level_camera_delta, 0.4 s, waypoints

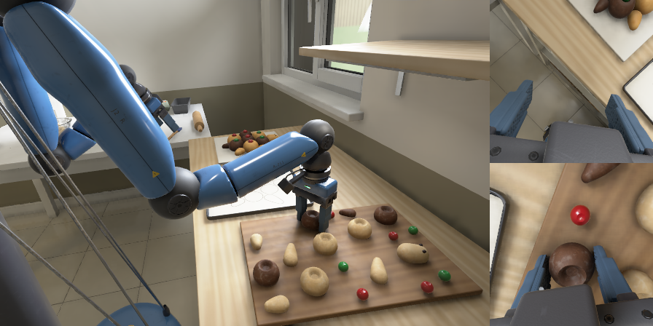R 145 433 558, 1 100 0, 68 0 -74, 56. L -310 286 972, 35 85 39, 74 0 -67, 94. Base. Camera 459, -3 43 90, 100 6 0

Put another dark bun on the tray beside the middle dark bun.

R500500500500500501494 L500500500499500500500 B500501500
